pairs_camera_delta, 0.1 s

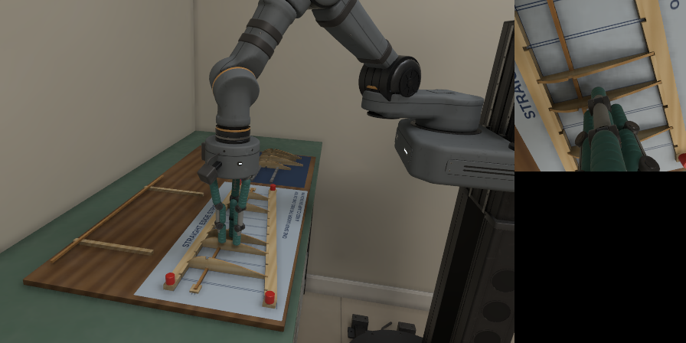R -54 128 746, -4 94 34, 95 -7 31, 19. Base. Camera 1224, 4 -94 -34

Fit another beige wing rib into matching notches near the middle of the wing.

position x=+5 y=-28 z=+11 rotation rx=+0.0 ry=+0.1 rz=-0.1
